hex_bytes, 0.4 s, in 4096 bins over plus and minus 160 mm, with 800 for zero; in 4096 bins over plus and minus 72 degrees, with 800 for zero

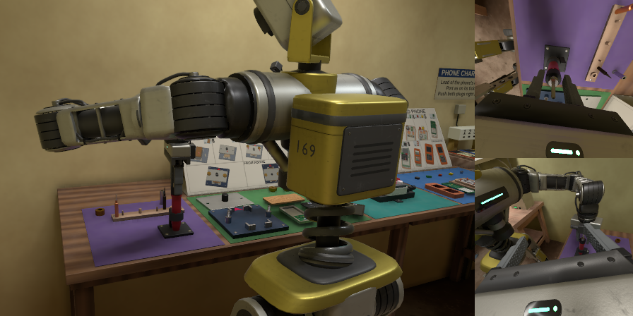R 52 126 1027, -59 23 -78, -81 -8 59, 110. L -142 325 971, 0 100 0, -33 0 95, 36. Base. Camera 452, 1 24 97, 100 -5 0

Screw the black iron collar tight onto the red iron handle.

800800800800800800000804801801802801823FF1800800800
